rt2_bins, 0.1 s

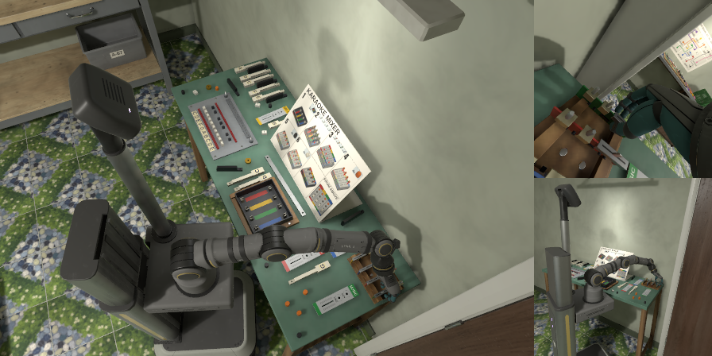R 675 -83 42, 0 0 -100, 37 -93 0, 17, tips 13 25 104, 20 54 105, 5 54 105. Base. Camera 260 -355 1247, 4 51 -86, 100 -5 1

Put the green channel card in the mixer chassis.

0 128 128 128 128 128 128 233 128 128 128 128 128 128 128 128 128 128 128 128
